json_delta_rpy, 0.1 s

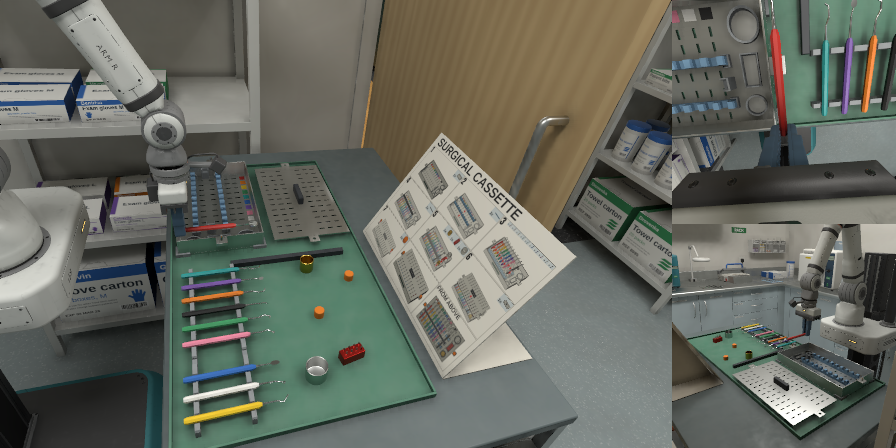R 375 4 91, 0 -2 -100, 0 -100 2, 8. Base. Camera 435 -720 640, 29 75 -60, 95 -29 10

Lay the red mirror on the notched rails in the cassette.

{"arm": {"position": {"x": 1.0, "y": 23.6, "z": 0.4}, "grip": 0.00}}
